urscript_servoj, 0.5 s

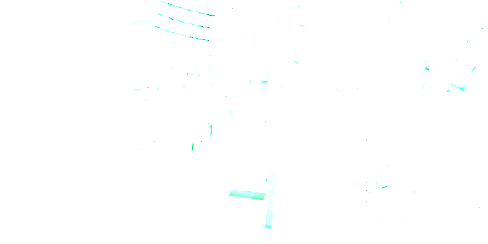R joints 112 27 -90 96 -69 98 -109, 432 -89 179, 0 0 -100, 0 -100 0, 128. L joints 126 67 -119 128 104 -85 119, 347 278 80, 0 0 -100, 88 -47 0, 17. Torso joints 299. Base. Camera -231 837 403, 73 -58 -36, -62 -79 1
servoj([1.9539, 0.4657, -1.5704, 1.6715, -1.2092, 1.7054, -1.9102]) # right
rq_move(0) # right
servoj([2.1977, 1.1610, -2.0757, 2.2288, 1.8090, -1.4904, 2.0742]) # left
rq_move(221) # left
set_torso([0.299])
set_base([0.000, 0.000, 0.0000])

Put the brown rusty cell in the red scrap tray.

servoj([1.9556, 0.4654, -1.5693, 1.6698, -1.2076, 1.7074, -1.9109]) # right
servoj([2.3355, 1.1300, -2.0196, 2.1619, 1.9682, -1.6152, 2.0469]) # left
rq_move(232) # left
set_torso([0.298])
set_base([0.000, 0.000, 0.0002])
